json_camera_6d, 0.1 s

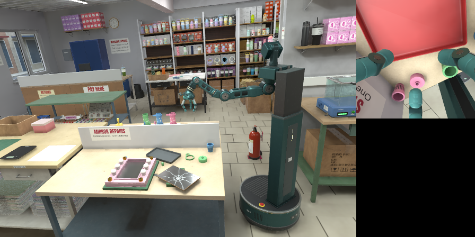R 99 -78 1866, 9 93 36, 94 -20 26, 62, tips 0 -39 153, 34 20 153, -34 20 153. Base. Camera 827, -9 -93 -35
{"arm": {"position": [0.099, -0.078, 1.866], "rotation": [-0.316, -0.311, 0.896, 0.944, -0.197, 0.264], "gripper": 0.062, "thumb": [0.000, -0.039, 0.153], "index": [0.034, 0.020, 0.153], "middle": [-0.034, 0.020, 0.153]}, "base": [0.000, 0.000, 0.000]}

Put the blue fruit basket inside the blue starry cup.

{"arm": {"position": [0.099, -0.079, 1.869], "rotation": [-0.315, -0.309, 0.897, 0.944, -0.196, 0.264], "gripper": 0.062, "thumb": [0.000, -0.039, 0.153], "index": [0.035, 0.020, 0.153], "middle": [-0.034, 0.020, 0.153]}, "base": [-0.037, -0.001, 0.079]}
